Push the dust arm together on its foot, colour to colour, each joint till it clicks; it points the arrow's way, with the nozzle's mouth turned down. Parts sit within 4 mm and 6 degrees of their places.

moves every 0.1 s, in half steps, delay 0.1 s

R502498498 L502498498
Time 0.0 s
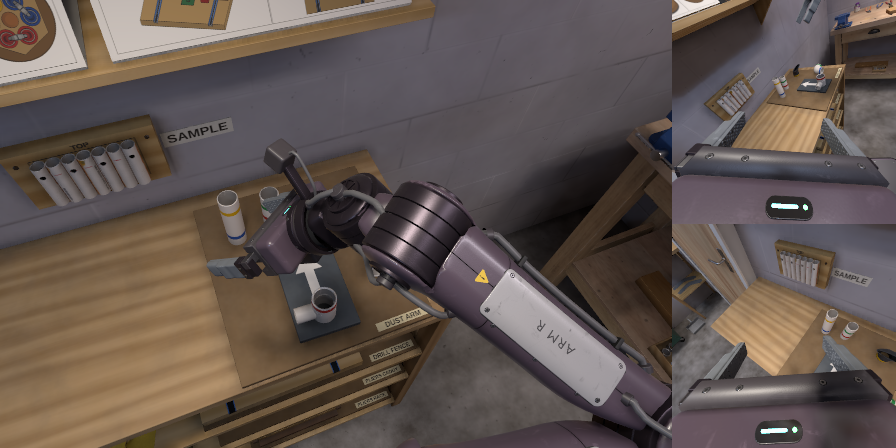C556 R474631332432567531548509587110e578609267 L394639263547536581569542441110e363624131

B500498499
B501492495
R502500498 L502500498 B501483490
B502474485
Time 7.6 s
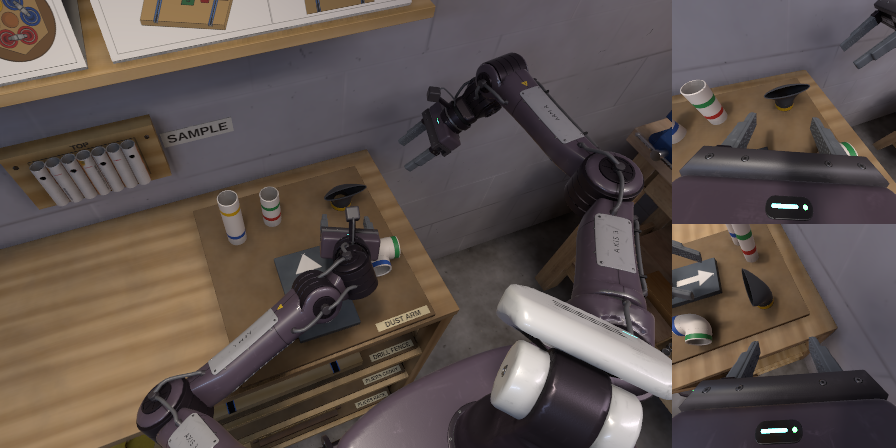C556 R547702436436577493489500599070e612643367 L514706393490550586600506508078e448693293

R500500498 L517530544497466492500
L509530543497468492500
L502530540497472492500
L499522528497480494500
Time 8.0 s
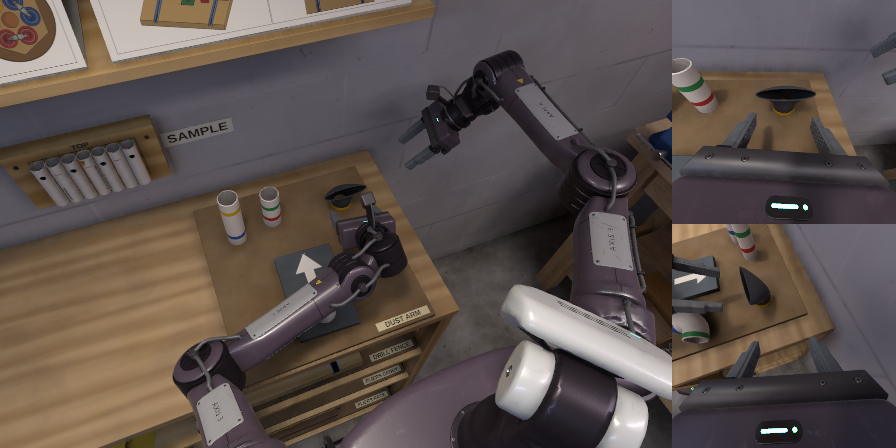C556 R547702437436577493489500599070e611643368 L517713403473554580595501532078e460691304

L498512516500488498500
L499504506
hold
hold
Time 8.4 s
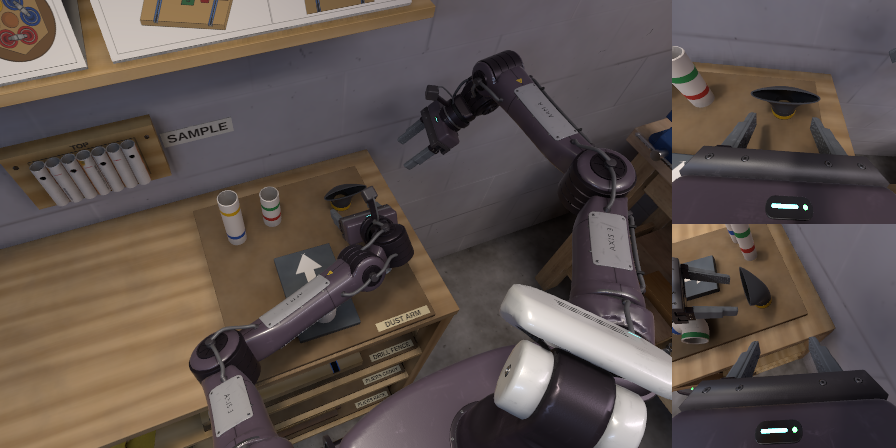C556 R547702437436577493489500599070e611643368 L516715406469554578593500537078e463690306

R499498494
hold
R499498492
R499496490
R499496490
hold
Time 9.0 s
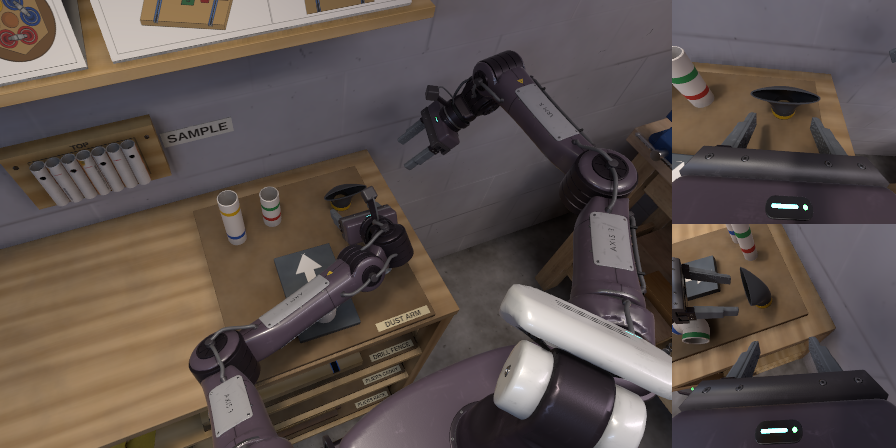C556 R547702436436577493489500599070e612643367 L516715406469554578593500537078e463690306

L498498496
hold
L498498498
L496502504500498498500
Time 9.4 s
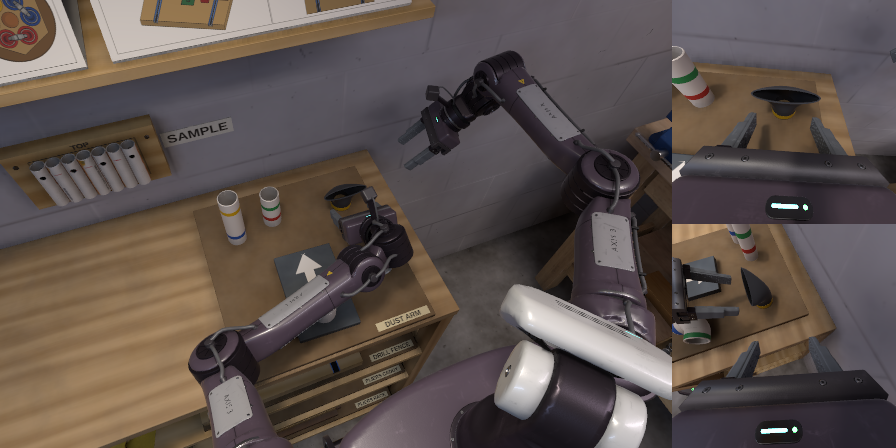C556 R547702436436577493489500599070e612643367 L516715406469554578593500537078e462690306

L493510513
L487522530
L483530542
L481530544
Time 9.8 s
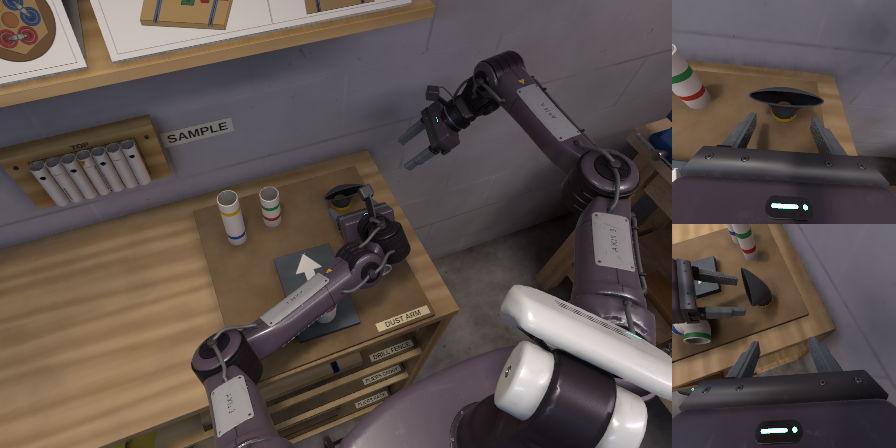C556 R547702436436577493489500599070e612643367 L514718411469555578593500538078e465690307

L482528538500500500460
L487520528500500500460
L490512517500500500460
L495504507
